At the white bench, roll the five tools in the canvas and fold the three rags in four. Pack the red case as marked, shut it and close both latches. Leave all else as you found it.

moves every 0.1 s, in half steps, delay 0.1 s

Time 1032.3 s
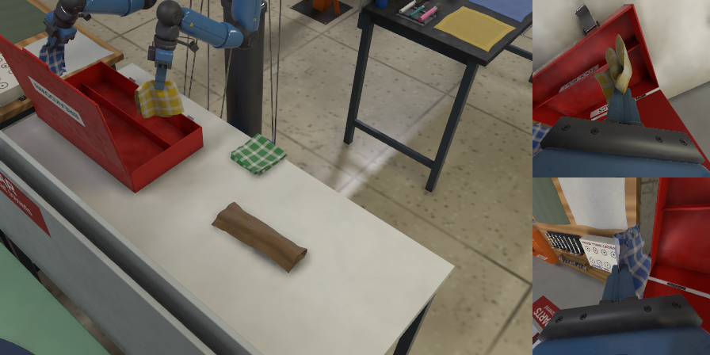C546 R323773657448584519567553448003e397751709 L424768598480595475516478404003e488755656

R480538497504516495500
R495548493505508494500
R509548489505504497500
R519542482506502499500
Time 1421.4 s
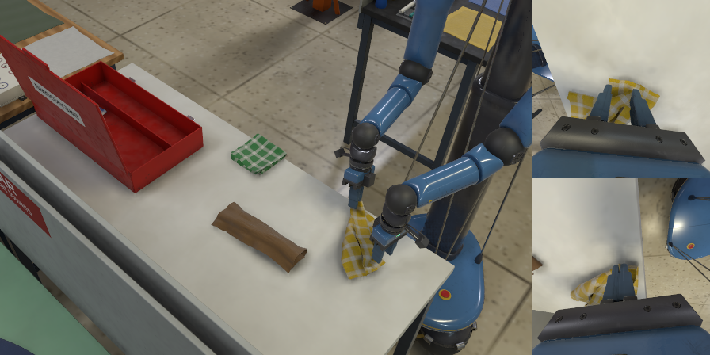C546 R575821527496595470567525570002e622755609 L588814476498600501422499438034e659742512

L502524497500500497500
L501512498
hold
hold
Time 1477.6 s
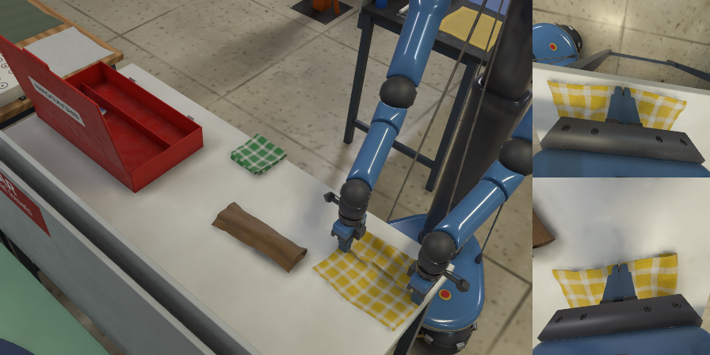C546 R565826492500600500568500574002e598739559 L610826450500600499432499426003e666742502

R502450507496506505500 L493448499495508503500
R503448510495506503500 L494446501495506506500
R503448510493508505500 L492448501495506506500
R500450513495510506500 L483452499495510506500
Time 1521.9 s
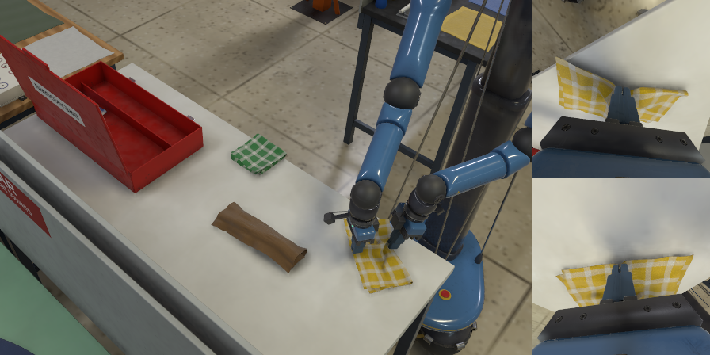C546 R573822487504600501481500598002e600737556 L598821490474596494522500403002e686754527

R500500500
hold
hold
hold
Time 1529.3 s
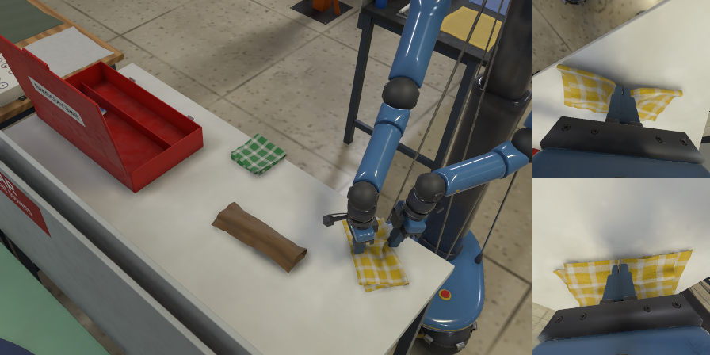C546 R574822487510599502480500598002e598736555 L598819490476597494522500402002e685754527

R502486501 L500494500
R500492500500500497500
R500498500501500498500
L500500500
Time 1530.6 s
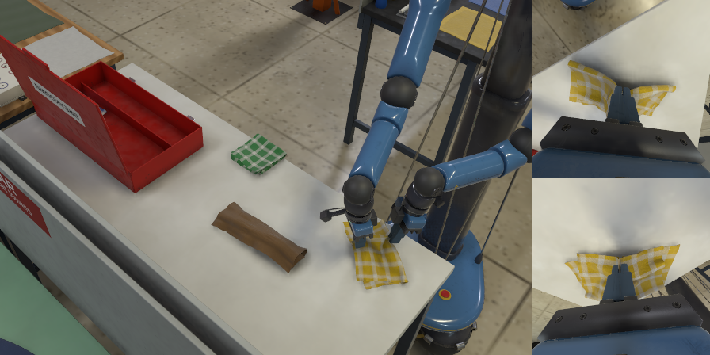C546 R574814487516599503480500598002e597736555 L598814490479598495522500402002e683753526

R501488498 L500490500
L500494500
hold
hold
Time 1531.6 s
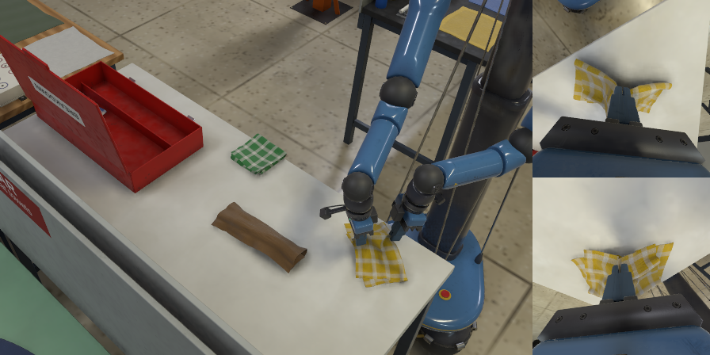C546 R574811486517598502482501598002e597736556 L598811490481598495520499402002e682753525

R496460502492514504500 L498460493491518495500
R494462501490518503500 L497462490491522495500
R496466502490522503500 L496466486491524498500
R495470503490526503500 L494470482490526500500
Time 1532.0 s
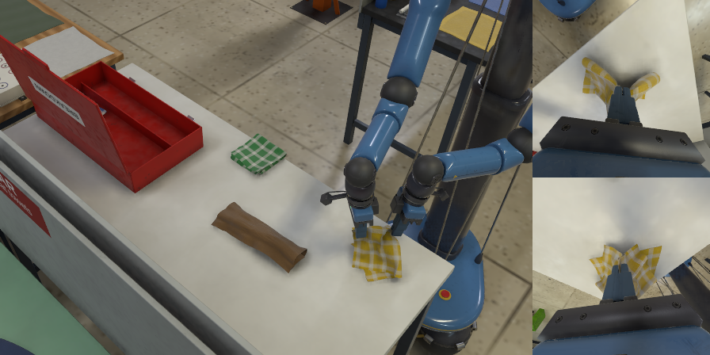C546 R573803487514599494493507600002e599741562 L597803488483598492507493400002e680753525

R496472505489528501500 L495472481490528500500
R498474506490530500500 L495472481489530501500
R497474507492530501500 L494474482489530501500
R497476507490530503500 L494476482489530501500
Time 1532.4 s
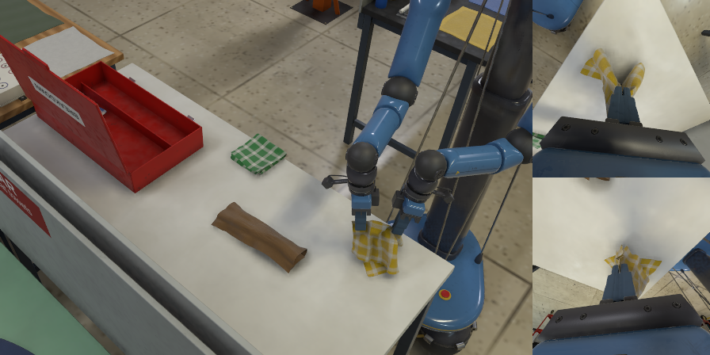C546 R572797488511598483515515598002e602745569 L596797484481597488485485402002e679752524

R498478506490530503500 L491476483490530503500
R501480506490530503500 L491480483492530504500
R502482504492530504500 L489482481492530504500
R501482506492530504500 L488482483492530504500
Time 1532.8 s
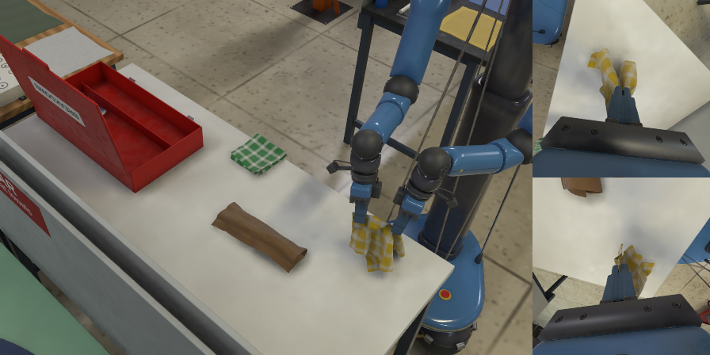C546 R571791489504597474536523590002e605748575 L594792480476596486464478410002e678752523

R501484506492530504500 L490482484492530504500
R501486506495528503500 L490484484495528503500
R502488507496526502500 L490488487495526503500
R502492504497522500500 L493494489496522502500
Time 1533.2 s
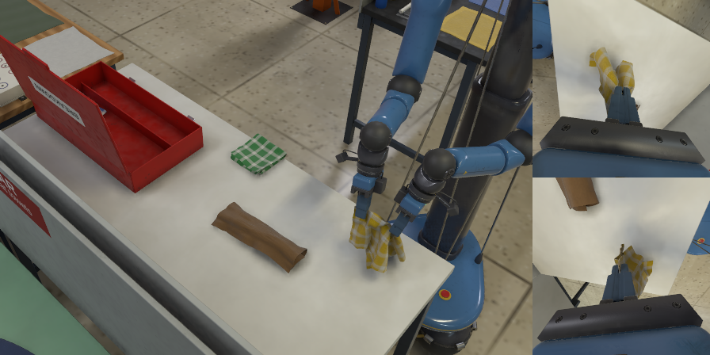C546 R572788490494595469555529579002e608750579 L592788476470595487445472422002e677751521

R503496502500516500500 L493496492500516500500
R502498501500508500500 L497498495500508500500
hold
hold
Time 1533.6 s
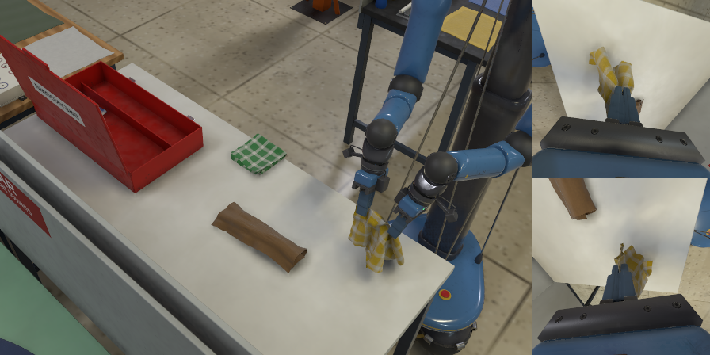C546 R572787491490595469564530571002e609751580 L590787474468594489436470429002e676751519

hold
hold
hold
hold
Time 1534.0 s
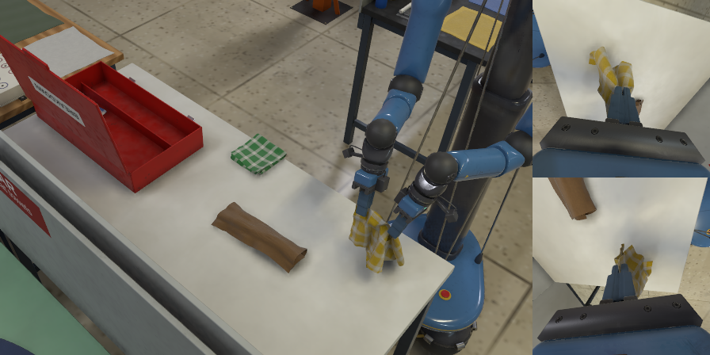C546 R572787491490595469564530571002e609751580 L590787474468594489436470429002e676751520

R500500500500502500500
hold
hold
hold
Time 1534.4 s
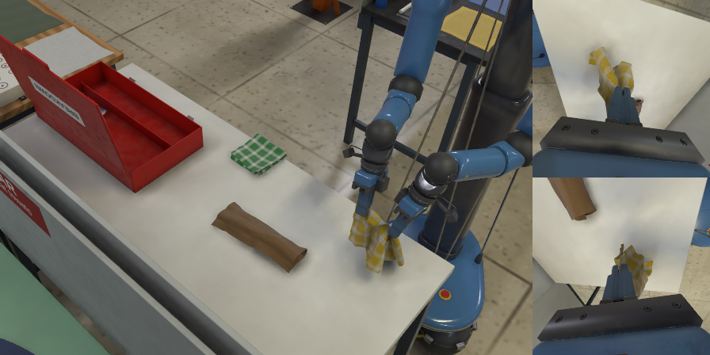C546 R572787491490595469565530570002e609751580 L590787474468594489436470429002e676751520

R502498501499498502500 L500496503
R499490502499494504500 L502488507500494503500
R496478502498488506500 L504478511498486506500
R494468501497480510500 L506470518497480510500
R495466503497476510500 L508464522497476510500
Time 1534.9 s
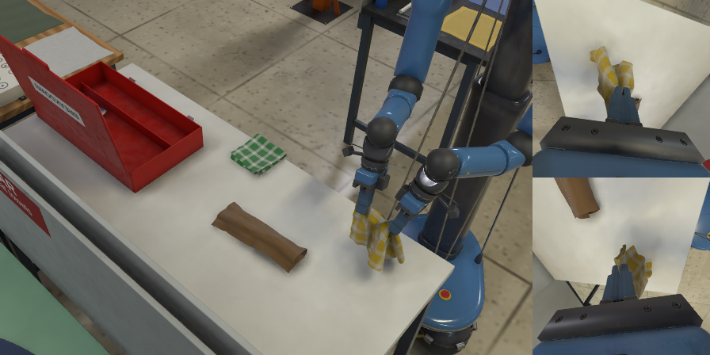C546 R571784491489594468560532573002e609751581 L591784476466593487440468426002e677751521

R491470508498474509500 L502470530499474507500
R486480514501474506500 L495482535502474504500
R483490518503474502500 L492490539503474502500
R484494520504474501500 L491494544504474501500
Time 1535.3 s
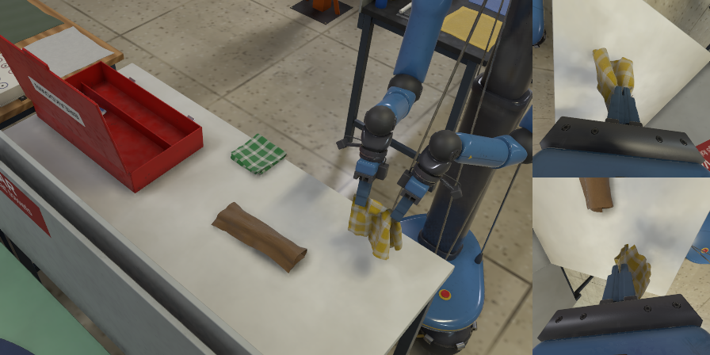C546 R570778493490593465542536583002e608751581 L591778482464591479458465417002e680753525

R484494520506472502500 L489494545506474502500
R484492520506472502500 L491492544506474502500
R485492522506474502500 L491492544504474501500
R485494522504474501500 L491494544504474501500
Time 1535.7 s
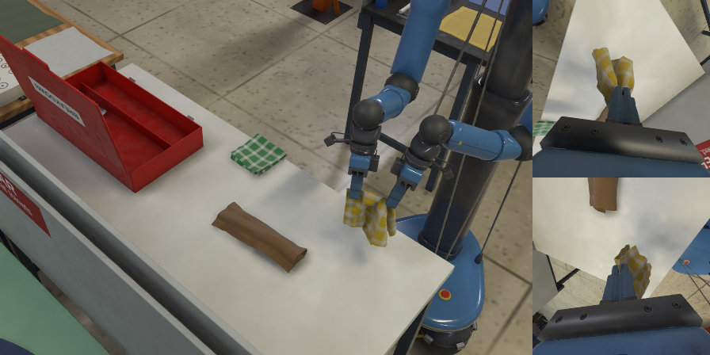C546 R566777497496594467523533591002e606750581 L589777492468592476476467408002e679753527

R484494523504474501500 L491494544506474502500
R486496524504476501500 L489494545506474502500
R487498526506478502500 L489498545506478499500
R490500528507480501500 L489502545506482499500
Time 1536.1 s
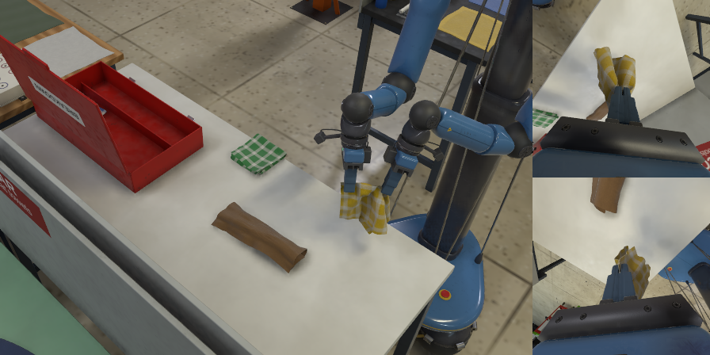C546 R562776503501595470505530595002e603750581 L587776501472592473496471405002e676752529

R491502531506482499500 L489502545504484501500
R491502531504484501500 L489502545504484501500
R491502531504484501500 L489502545506482499500
R491502531504484501500 L489502545507482501500
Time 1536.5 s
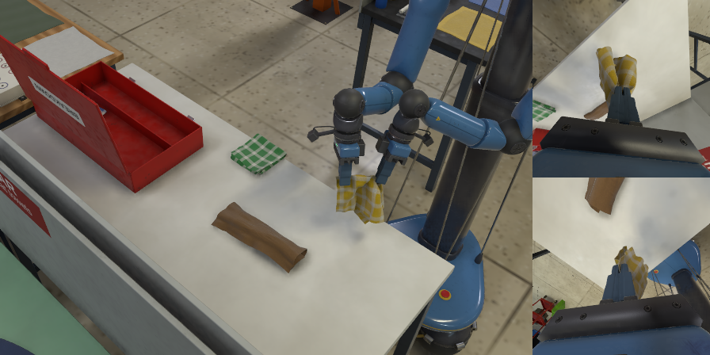C546 R560776509505597474491526596002e602750583 L584776512476593473509474404002e673751532

R490502528504484501500 L489502542504484501500
R493502525504484501500 L490502538504486501500
R494502521504488501500 L491500531504488501500
R495500516503492500500 L494500523503492500500
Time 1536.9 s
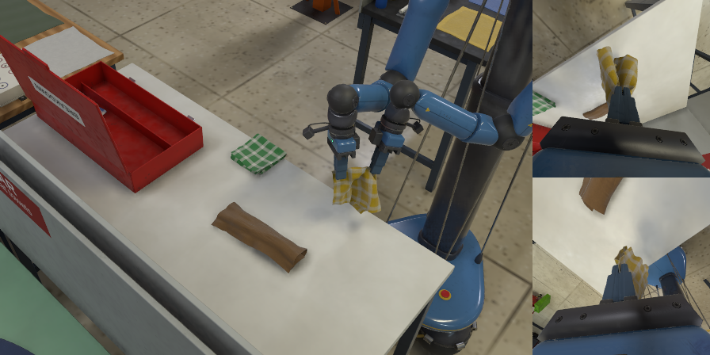C546 R558777515507597478479523595002e602751584 L582777521479594473521478405002e669750534

R498500509 L500500513502496501500
R500500503500498500500 L500500503
hold
hold
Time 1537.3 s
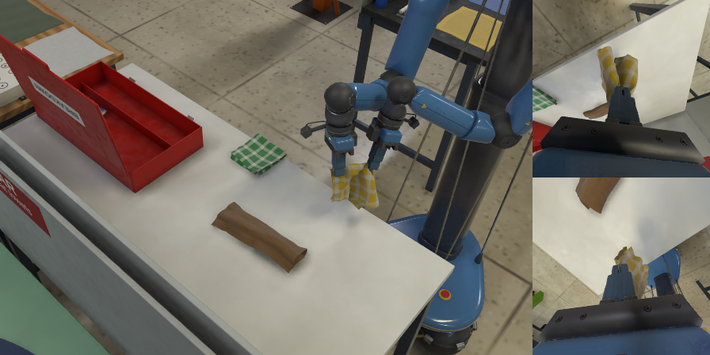C546 R557777518508598479475522594002e601751585 L581777524479594474525479406002e668749535

hold
hold
hold
hold
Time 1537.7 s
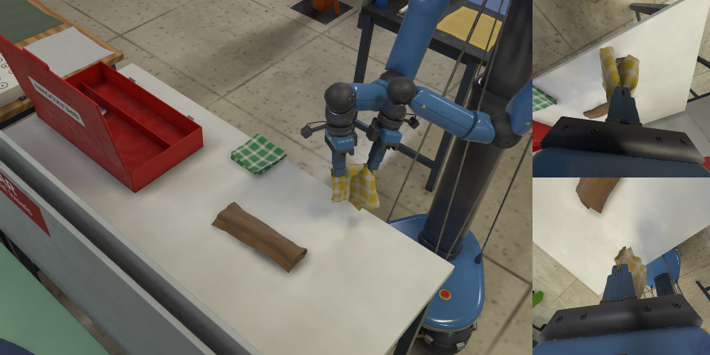C546 R557777518508598479475522594002e601751585 L581777524479594474525479405002e668749535

hold
hold
hold
hold
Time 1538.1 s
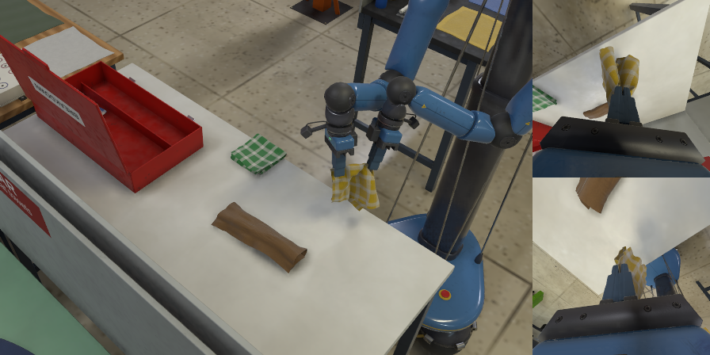C546 R557777518508598479475522594002e601751585 L581777524479594474525479405002e668749535

hold
hold
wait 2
R488500498 L491500498
R477500497 L478500495
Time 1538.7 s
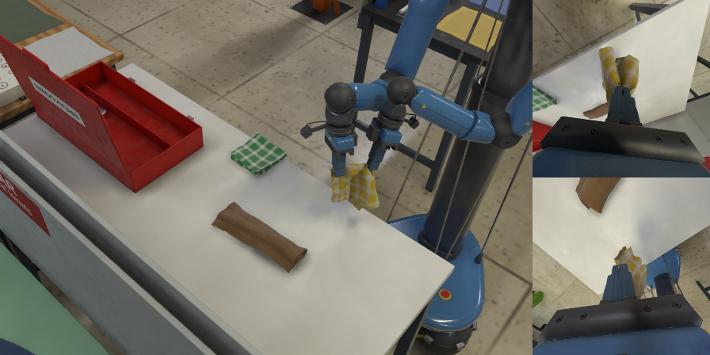C546 R557777518508598479475522594002e601751585 L581777524479594474525479405002e668749535

R467502494503500500500 L467502494
R461504492 L459502493
R458504492502500501500 L458502492
R461504492503498502500 L461506492503498500500
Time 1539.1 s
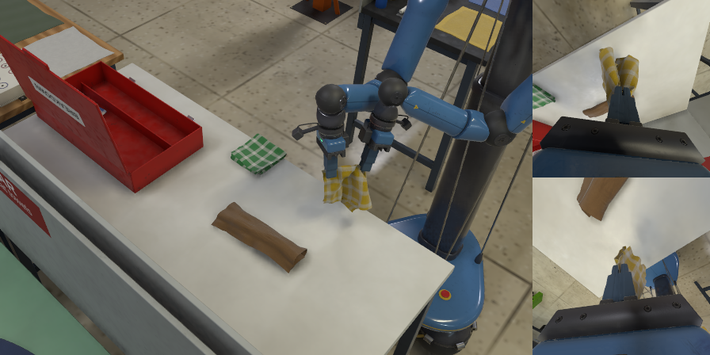C546 R551777516509598481475521595002e597749582 L574777523479594474525479406002e662747535

R478516493507496501500 L477518497508494499500
R494532495511492499500 L493530499511492499500
R505538494512490497500 L504538498512492497500
R510536490512490497500 L508538496512492497500
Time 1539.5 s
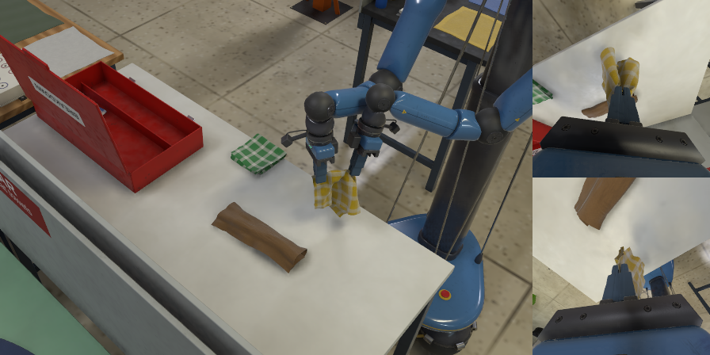C546 R545782515509599486472516595002e593746578 L569782522481596478528483406002e657745534

R516532487510492497500 L512534494510490497500
R518526484508492499500 L517528491510490497500
R521526483508490499500 L520528491508490499500
R524526483507490498500 L522526489508490499500
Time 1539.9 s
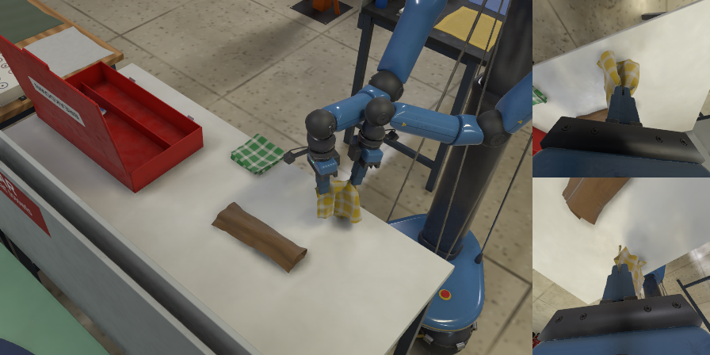C546 R548789512512599495466509594002e593745574 L571789520485598485535491407002e659745532

R525524482506490499500 L523524487507490498500
R526520480504490501500 L523522487506490499500
R527520478504490501500 L524520486504490501500
R529518477504490501500 L525520484503490502500
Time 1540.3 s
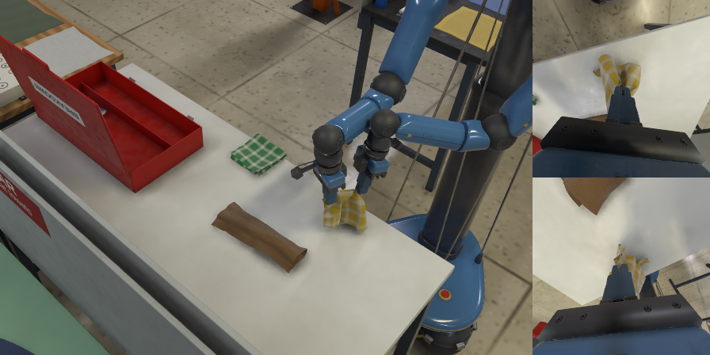C546 R553795508513599501459504591002e594744571 L576795518487599489542495409002e663747530

R530518478504490501500 L525520484503490502500
R530518478503490502500 L527518486503490502500
R529520477503490502500 L526520487503490502500
R526522480503492502500 L524522486503490502500
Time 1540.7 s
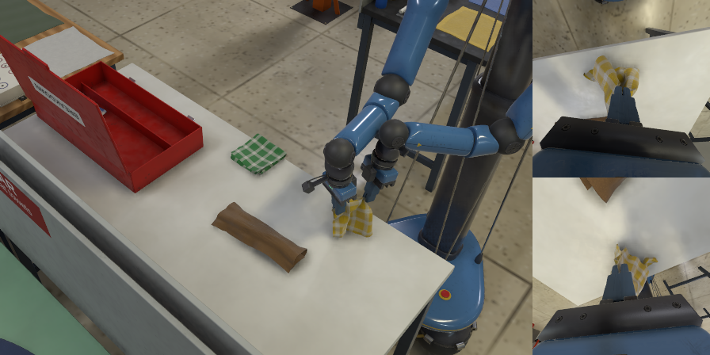C546 R560799503511599505452501587002e596743567 L582799514486599490549499413002e669750530

R528524481503492502500 L522524485504492501500
R528526481503492502500 L524526486504494501500
R525526482503494502500 L523526487503494502500
R527524483503494502500 L524526486503492502500
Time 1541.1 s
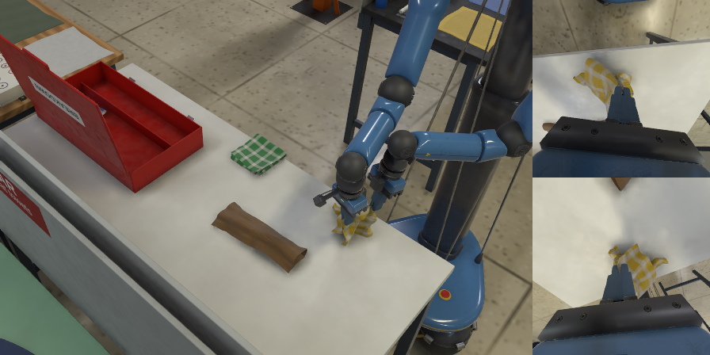C546 R566805498509599509446498584002e598741564 L587805511485599493554502416002e674751529

R528524481502494501500 L524526486503492502500
R528526481502494501500 L524526486502494501500
R527526483502494501500 L524526486502496501500
R525526482502494501500 L524528486502496501500
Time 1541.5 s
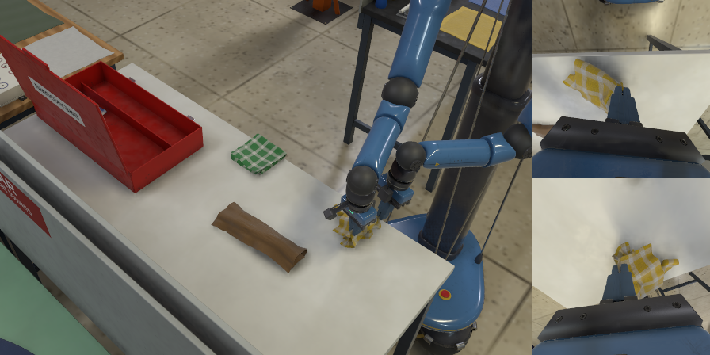C546 R572811494507599511442495582002e600740560 L592811508484599494559504419002e680753529

R527528483502494501500 L524528486502494501500
R527526483502496501500 L524526486502494501500
R527526483502496501500 L524526486502496501500
R525526482500496503500 L522526485500496503500
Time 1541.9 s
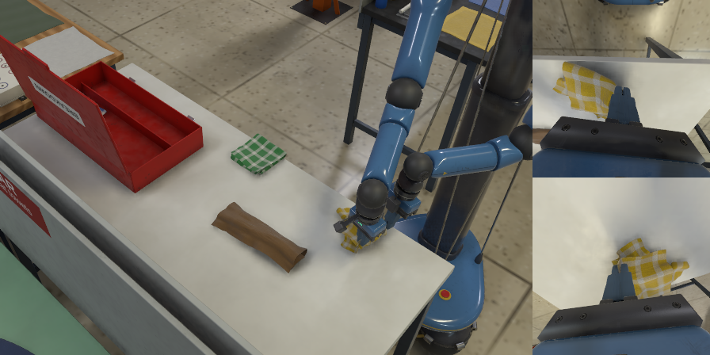C546 R578817490506599513439493579002e601737554 L598817505483598495561506421002e684754529

R525522482500496503500 L524524486502496501500
R525518482500496500500 L524520486500496500500
R521514486 L520514488
R516510490500498500500 L516510490500498500500
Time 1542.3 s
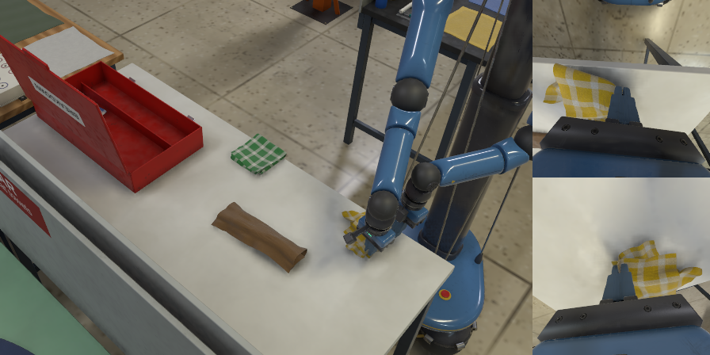C546 R583822486504599514437492577002e602731548 L603823501482598495564507423002e688754529

R508506493
L503502500
R500498500
L500500500
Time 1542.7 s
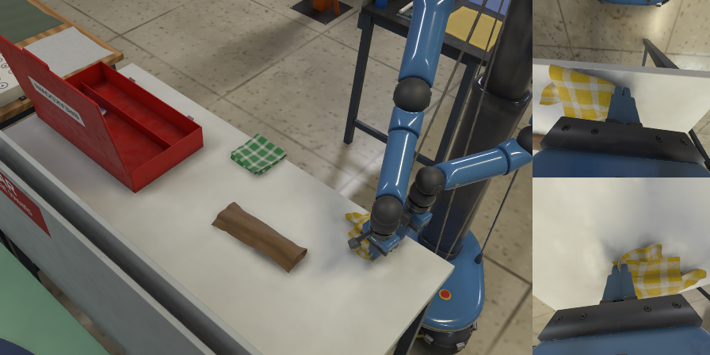C546 R585824484504599514436492577002e603729544 L605824500482598495564507424002e690754530

hold
R501500498500500500517 L500500500500500500518
hold
hold
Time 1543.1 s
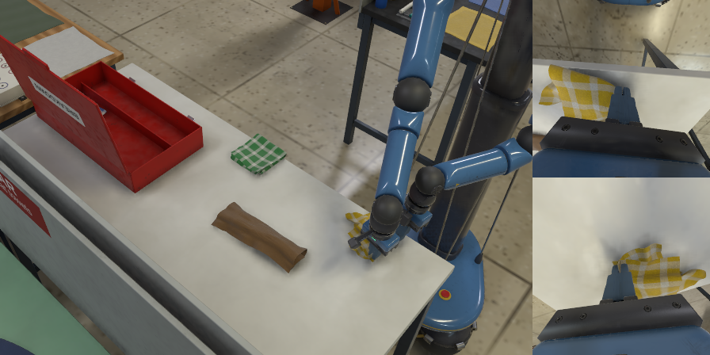C546 R586824484504599514436492577002e603729544 L605824500482598495564507424002e690754530

hold
hold
hold
hold
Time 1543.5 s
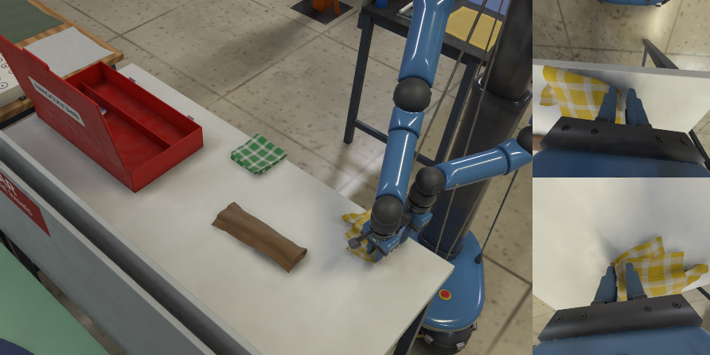C546 R586824484504599514436492577019e603729544 L605824500483598495564507424020e690755530

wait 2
R500486500498498499503 L500484500500500500503
R502470501497498498506 L500468500498500499506
R502460501497500495500 L502458501497500498500
R500456500497504495507 L503456500497502495507
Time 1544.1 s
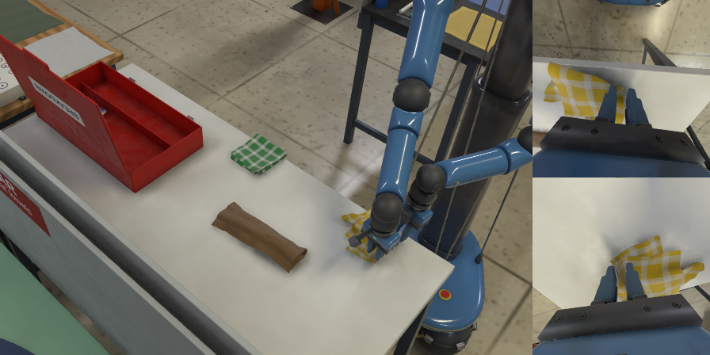C546 R586821484505599513436494576019e603732548 L605821500483598494564507424020e690755530

R493468505496516499500 L508468493497512495500
R487484510496528502500 L511482486499522494500
R483492512498532503500 L514488486501524496500
R481492511498532503500 L514488486501524496500
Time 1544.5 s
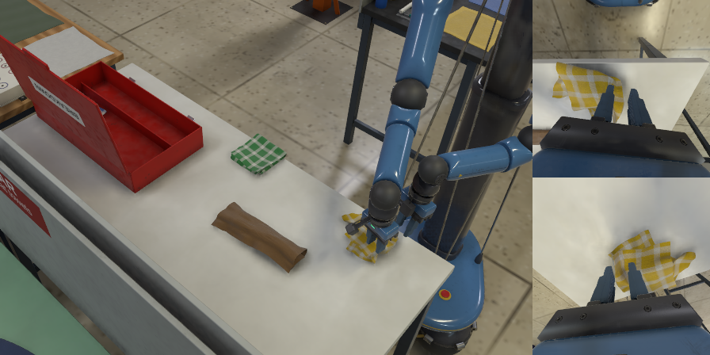C546 R584814485508599509445497583026e604737554 L606814499486599494557503418027e690755530

R481492511498532503500 L516490487499526494500
R483490512498532503503 L514488486499526494503
R483492515498532503500 L514488486501524496500
R482492513498532503500 L514488486501524496500
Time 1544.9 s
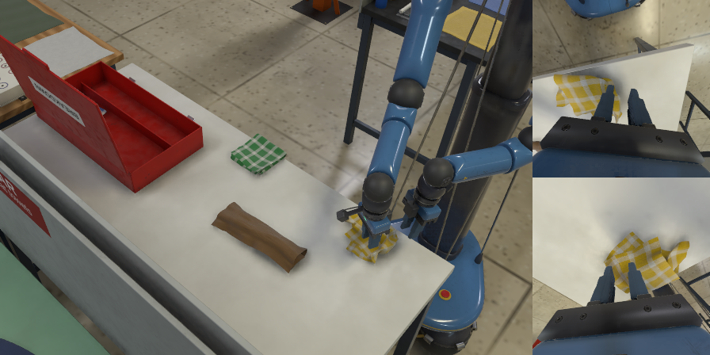C546 R580812488507600505467498594026e603740559 L610811495488599496540501408027e690754529

R481492511498532503500 L514490486499524494500
R483490509498530503500 L514490486498524496500
R486494512499530502500 L510492485498524496500
R488496511499532502500 L506494487498524496500
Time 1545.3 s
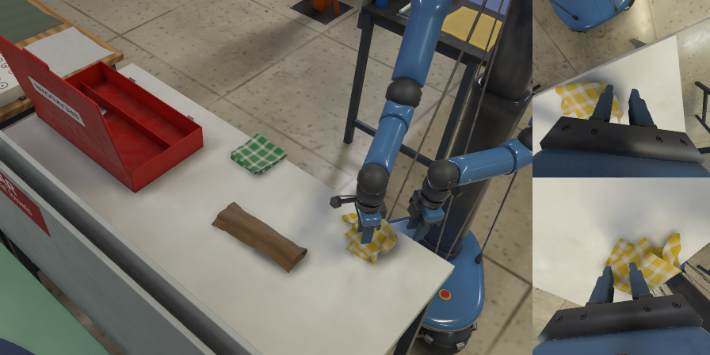C546 R576810490505600501491499600029e603743563 L613809492491600498522500403030e690754528

R493498509499532502500 L501496486500524497500
R496500512500532503500 L498498483500522497500
R495500509502532501500 L497498482497522498500
R495500509502532501500 L495498483497522498500
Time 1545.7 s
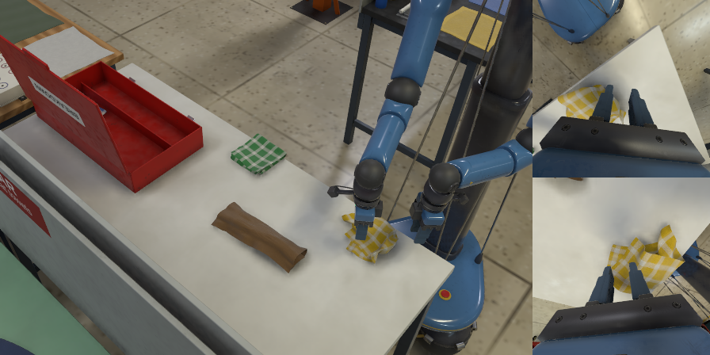C546 R574809493504600499517500599029e603744567 L613808488493600499504500400030e687754527

R495502509502532501500 L497500485497522498500
R497502510502532501500 L495498483497522498500
R497500510502532501500 L495498483497522498500
R496500512500532503500 L497498482498522499500
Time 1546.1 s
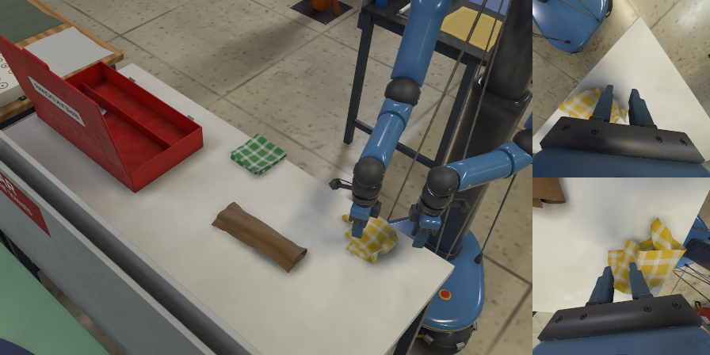C546 R573810495503600499540499591029e604745568 L612808485495600498487497401030e685753525

R494500511500532503500 L498498483498522499500
R495500509500532500500 L495498483497522498500
R497502510500532500500 L495500483497522498500
R497502510502532501500 L495498483497522498500
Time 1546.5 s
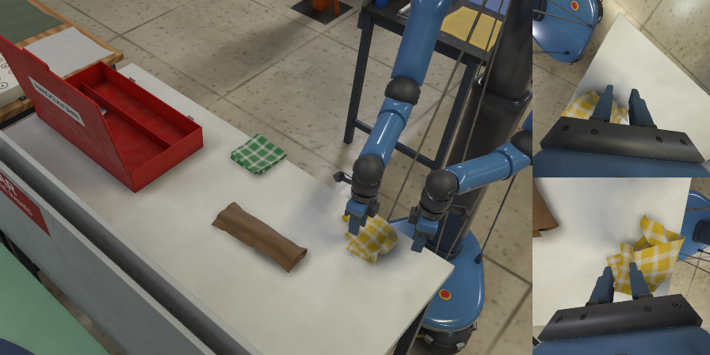C546 R572810497502600499562500578029e604746570 L611807481496600497470496405030e682753523

R495500509502530501500 L495498483497522498500
R495500509502530501500 L495498483500522497500
R498502509502532501500 L494500482498522499500
R501502508502532501500 L492500484498522499500
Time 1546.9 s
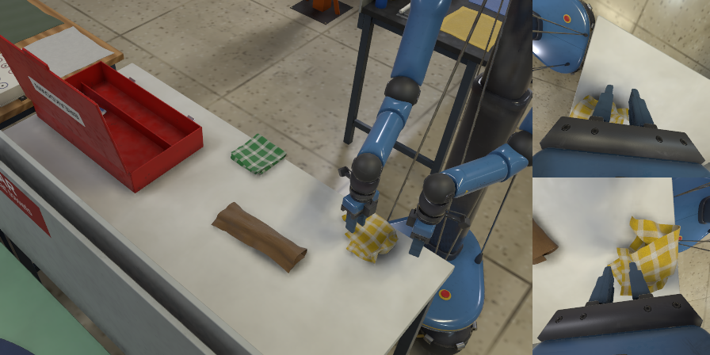C546 R571810499501600500579500561029e604747572 L610807477498600496454496412030e680752521

R503502505500532500500 L488500486500522500500
R505504504500532500500 L486500486500520500500
R505504504500532500500 L487502484500520500500
R503504505500532500500 L485500483500520500500
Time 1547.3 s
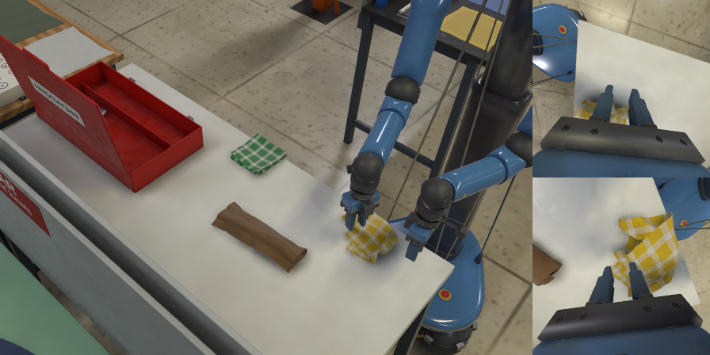C546 R572811501500600500592500539029e605748573 L608808474497600496439496421030e677751519

R503502505500532500500 L487500484500520500500
R505502504500532500500 L487502484499522502500
R505504504500532500500 L487500484499522502500
R506504505500530500500 L486500486500520500500
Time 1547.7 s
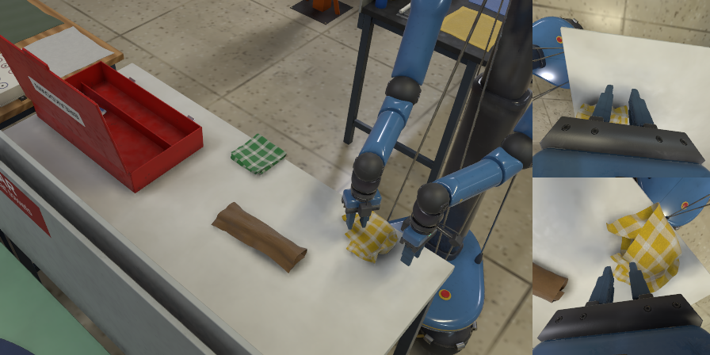C546 R572812502500600500599500515029e606748574 L605808470496600497427495432030e673749516

R506504505500530500500 L486502486500520500500
R503504505500532500500 L486502486500520500500
R503504505500532500500 L487500484500520500500
R503504505500532500500 L485500483500520500500
